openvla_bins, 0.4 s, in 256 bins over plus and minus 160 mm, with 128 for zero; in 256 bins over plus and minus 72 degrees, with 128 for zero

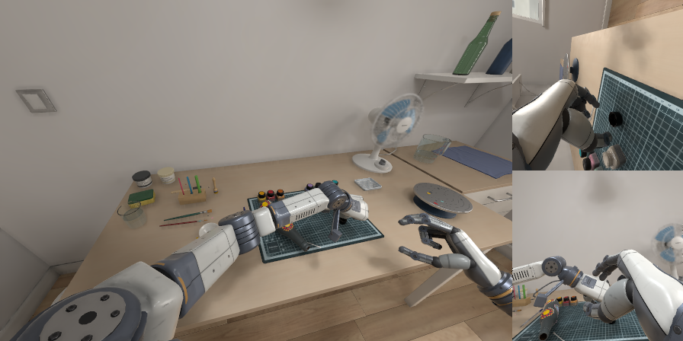R 360 159 410, -79 -1 61, 19 -96 22, 48, tips 15 16 124, 23 78 125, 6 78 125, -10 40 66, -22 39 60. L 324 164 617, 12 37 92, -98 -12 17, 31, tips 15 -15 124, 15 -78 126, 6 -43 74, -10 -40 66, -21 -39 59. Camera 542, 0 -83 -56

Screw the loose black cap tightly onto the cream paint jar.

128 128 128 128 128 128 128 128 128 128 128 128 128 128 128 128 128 128 128 128 128 128 131 136 136 128 128 128 76 128 126 128 128 129 128 128 128 128 128 128 128 128 128 128
